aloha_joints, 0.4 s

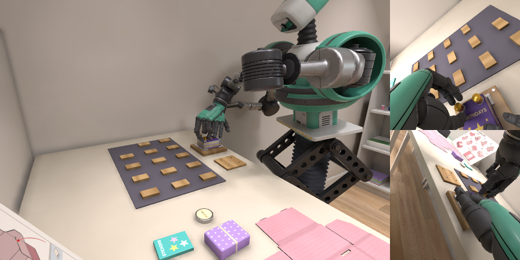R joints -13 34 3 132 75 -69 -52, 338 -134 1, 10 27 -96, 32 90 29, 28, tips 55 104 74, 26 141 100, 4 153 102, -18 145 97, -40 124 84. L joints 99 17 -103 115 53 -99 125, 427 -12 63, 2 -1 -100, -91 -42 -2, 19, tips 15 -30 124, 24 -64 126, 6 -64 125, -10 -40 66, -21 -39 59. Torso joints 219. Base. Camera 578 820 362, -13 -94 -31, -99 14 -1
[1.736, 0.297, -1.802, 2.013, 0.930, -1.731, 2.180, 0.20, 0.015, -0.030, 0.124, 0.024, -0.064, 0.126, 0.006, -0.064, 0.125, -0.010, -0.040, 0.066, -0.021, -0.039, 0.059, -0.224, 0.600, 0.049, 2.305, 1.307, -1.209, -0.905, 0.30, 0.055, 0.104, 0.074, 0.026, 0.141, 0.100, 0.004, 0.153, 0.102, -0.018, 0.145, 0.097, -0.040, 0.124, 0.084, 0.219, 0.000, 0.000, 0.000]

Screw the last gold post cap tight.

[1.832, 0.021, -1.885, 1.603, 1.474, -1.894, 2.836, 0.20, 0.016, -0.030, 0.124, 0.024, -0.064, 0.126, 0.006, -0.064, 0.125, -0.010, -0.040, 0.065, -0.021, -0.039, 0.059, -0.204, 0.614, 0.021, 2.299, 1.266, -1.229, -0.869, 0.14, 0.055, 0.104, 0.075, 0.027, 0.143, 0.097, 0.005, 0.135, 0.118, -0.018, 0.145, 0.097, -0.040, 0.124, 0.084, 0.219, 0.000, 0.000, 0.000]
